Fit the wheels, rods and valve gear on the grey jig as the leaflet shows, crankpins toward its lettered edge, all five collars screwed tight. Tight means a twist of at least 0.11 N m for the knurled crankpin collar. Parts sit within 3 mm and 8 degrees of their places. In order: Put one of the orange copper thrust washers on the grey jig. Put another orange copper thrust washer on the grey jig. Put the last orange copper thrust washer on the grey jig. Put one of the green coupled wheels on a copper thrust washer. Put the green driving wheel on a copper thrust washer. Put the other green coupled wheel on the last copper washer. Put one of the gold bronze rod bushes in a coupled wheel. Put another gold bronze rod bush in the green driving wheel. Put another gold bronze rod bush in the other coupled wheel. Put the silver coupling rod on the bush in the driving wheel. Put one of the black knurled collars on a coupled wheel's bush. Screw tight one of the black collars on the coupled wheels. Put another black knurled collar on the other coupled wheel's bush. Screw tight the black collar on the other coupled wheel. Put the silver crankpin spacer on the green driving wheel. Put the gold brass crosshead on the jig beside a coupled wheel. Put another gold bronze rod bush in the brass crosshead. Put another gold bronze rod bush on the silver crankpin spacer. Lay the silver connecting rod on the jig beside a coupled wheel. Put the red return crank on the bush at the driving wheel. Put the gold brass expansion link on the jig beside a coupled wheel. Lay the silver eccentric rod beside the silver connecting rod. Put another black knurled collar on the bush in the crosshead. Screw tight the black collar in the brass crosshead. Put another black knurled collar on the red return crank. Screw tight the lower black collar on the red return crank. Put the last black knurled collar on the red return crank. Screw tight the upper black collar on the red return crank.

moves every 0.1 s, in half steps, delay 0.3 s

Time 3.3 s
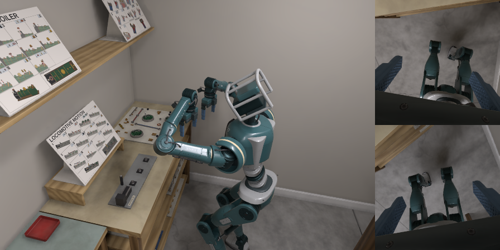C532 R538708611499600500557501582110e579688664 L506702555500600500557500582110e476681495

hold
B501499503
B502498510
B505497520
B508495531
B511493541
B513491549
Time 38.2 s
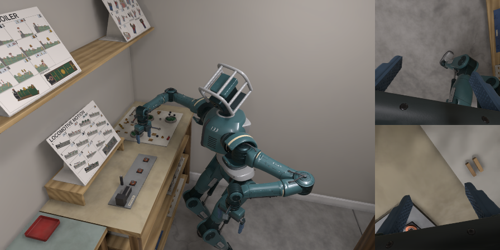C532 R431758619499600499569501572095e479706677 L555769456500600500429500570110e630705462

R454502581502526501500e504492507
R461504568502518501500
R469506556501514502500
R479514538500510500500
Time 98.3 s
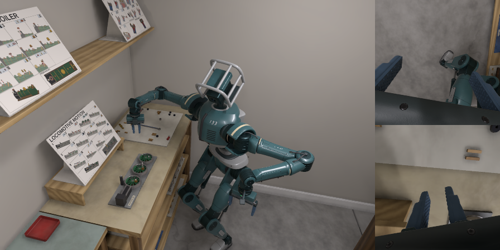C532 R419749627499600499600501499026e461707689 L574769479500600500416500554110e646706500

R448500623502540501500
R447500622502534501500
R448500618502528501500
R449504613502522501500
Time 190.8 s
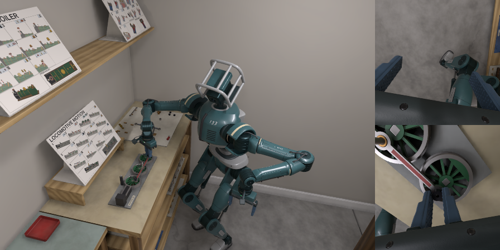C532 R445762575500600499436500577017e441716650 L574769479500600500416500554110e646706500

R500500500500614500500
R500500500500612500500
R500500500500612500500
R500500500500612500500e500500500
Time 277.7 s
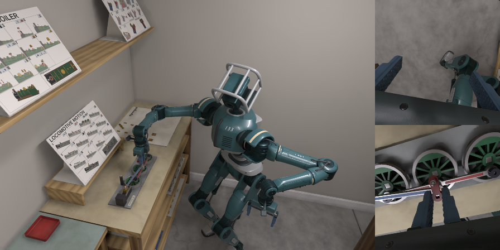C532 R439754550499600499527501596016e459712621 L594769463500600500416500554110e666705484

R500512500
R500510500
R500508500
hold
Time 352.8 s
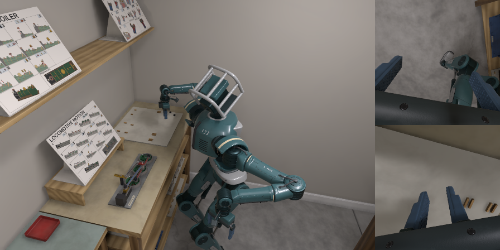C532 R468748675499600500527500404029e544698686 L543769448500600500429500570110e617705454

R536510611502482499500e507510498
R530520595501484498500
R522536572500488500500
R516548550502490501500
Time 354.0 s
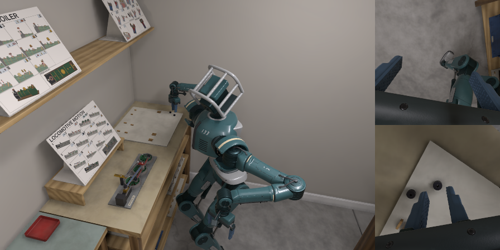C532 R481762716499600499552500414029e549703684 L543769448500600500429500570110e617705454

hold
R500500500
hold
hold
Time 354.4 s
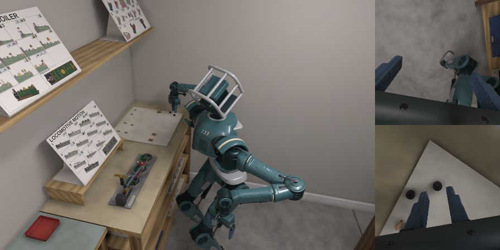C532 R481763716499600500552500414029e549703684 L543769448500600500429500570110e617705454

R500512500
R500524500
R500532500
R500530500
R500524500
R500516500
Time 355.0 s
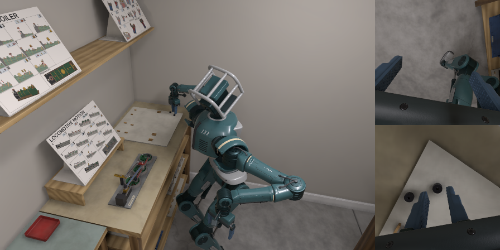C532 R481767716499600500552500414029e549704684 L543769448500600500429500570110e617705454

R500510500
hold
hold
R500500500500498500478
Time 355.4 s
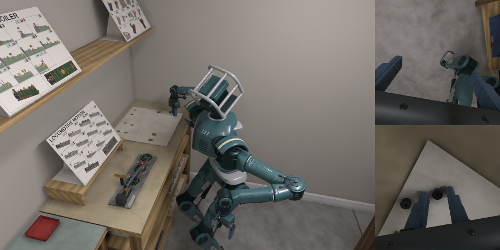C532 R481771716499600500552500414029e548704684 L543769448500600500429500570110e617705454

hold
hold
hold
hold
hold
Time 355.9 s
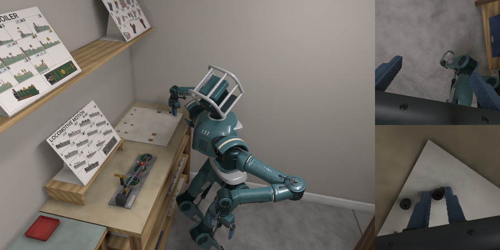C532 R481771716499600500552500415020e548705684 L543769448500600500429500570110e617705454

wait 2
R500494500
R500482500
R499454496500494500500e504494499
R495424488500486500500e505482497
R487404470500476500500e505476497
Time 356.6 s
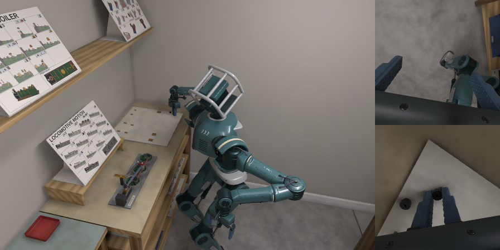C532 R481770716499600500552500415016e548704684 L543769448500600500429500570110e617705454

R480398443500464500500
R470426411499456498500
R462458388499448498500
R456486377498444499500e479504509
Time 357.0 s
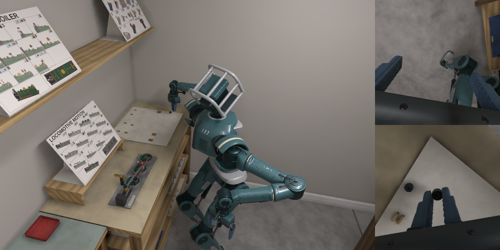C532 R479754712498600500563501422016e550700684 L543769448500600500429500570110e617704454

R454496370498438499500e467510514
R455500368498434499500e452508518
R454502370498432499500e440502521
R456502372498428499500e426502522
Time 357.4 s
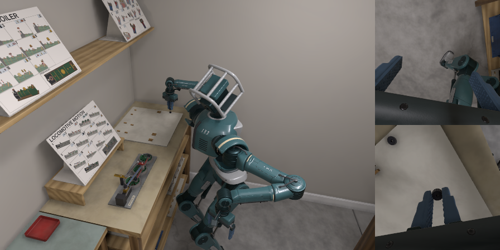C532 R473745692499600500584501446016e548698685 L543769448500600500429500570110e617704454

R457502373498428499500e409508521
R460502378498428499500
R460500378498428499500
R464502379498428499500
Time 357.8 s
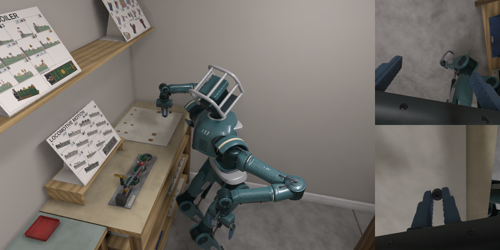C532 R464745665500600500600501493016e535699688 L543769448500600500429500570110e617705454

R466502379498428499500
R467502377498428499500
R465500377498428501500
R467500375498430501500
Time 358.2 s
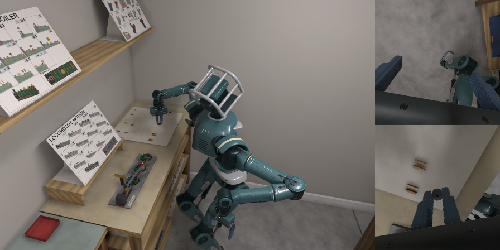C532 R457745639500600500590500543016e511700690 L543769448500600500429500570110e617705454

R469500369498430499500
R471502368500432500500e366512406
R472502366498434501500e381508394
R472500366498438501500e396506385
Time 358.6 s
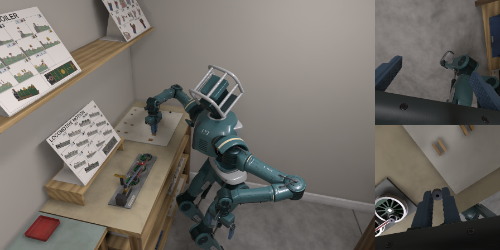C532 R451745614500600500556500583016e481703681 L543769448500600500429500570110e617705454

R473500369498444501500e413506384
R477500376499452502500
R479502385499460502500
R481502400498468499500
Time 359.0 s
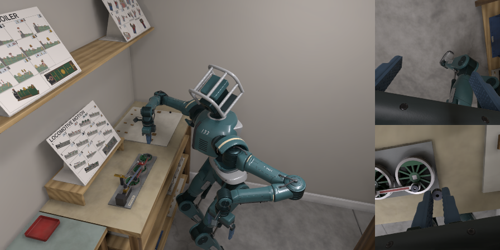C532 R445746586500600500512500599016e456706658 L543769448500600500429500570110e617704454

R482504412498476499500
R485508432498484501500
R487512447499488502500
R493516471
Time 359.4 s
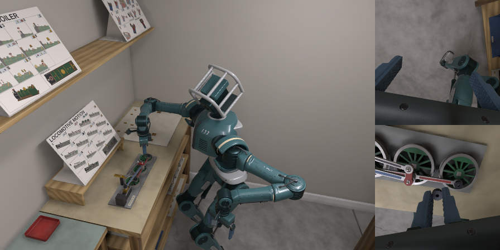C532 R441746559501600500479500598016e443707630 L543769448500600500429500570110e617704454

R496518491
R498512499
R499506502498500499500
hold
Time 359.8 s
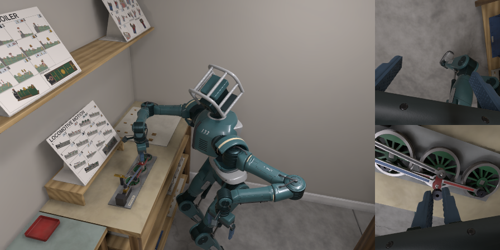C532 R439748550500600500472500596016e442707623 L543769448500600500429500570110e617704454

hold
hold
R500502500
R500506500501500502500
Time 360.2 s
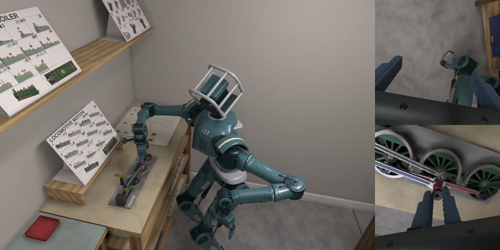C532 R439750550500600499472501596016e442708624 L543769448500600500429500570110e617704454

R500508500
R500510500
R500510500
R500510500
R500508500
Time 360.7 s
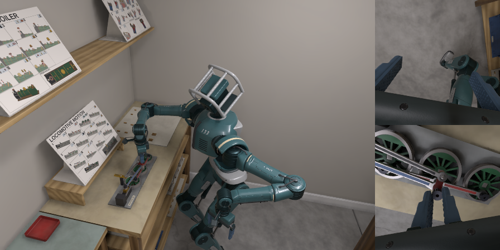C532 R439751550499600500472500596016e442709624 L543769448500600500429500570110e617704454

R500508500
R500506500
hold
hold
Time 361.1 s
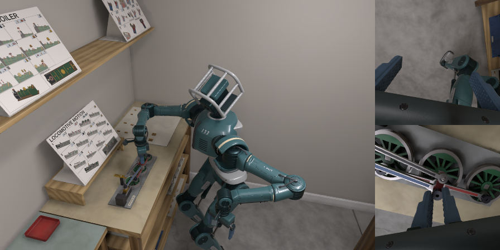C532 R439753550499600500472500596016e442710624 L543769448500600500429500570110e617704454

R500504500500542500500
R500504500500586500500
R500504500500606500500
R500504500500608500500
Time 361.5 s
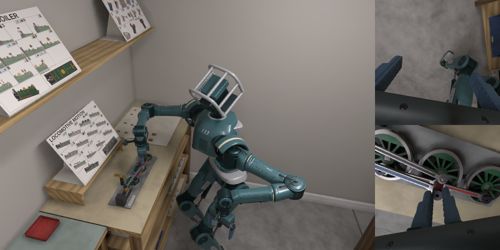C532 R439753550499600500474500597016e442710624 L543769448500600500429500570110e617704454

R500504500498608499500
R500504500498608499500e500500500
R500504500500608500500
R500504500500608500500
